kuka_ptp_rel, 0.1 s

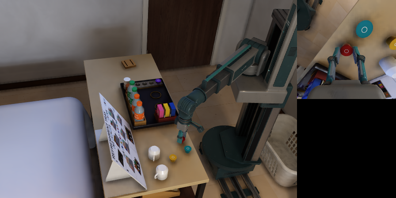R joints -47 87 87 88 0 -87 78, 482 464 34, 0 0 -100, 52 86 0, 36. Torso joints 602. Base. Camera 703 1532 1225, -3 -75 -66, -100 0 4

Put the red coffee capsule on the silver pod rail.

PTP_REL {A1 0.20, A2 1.00, A3 -0.4, A4 -0.4, A5 0.00, A6 -1.00, A7 -0.20}
GRIP(33.5)
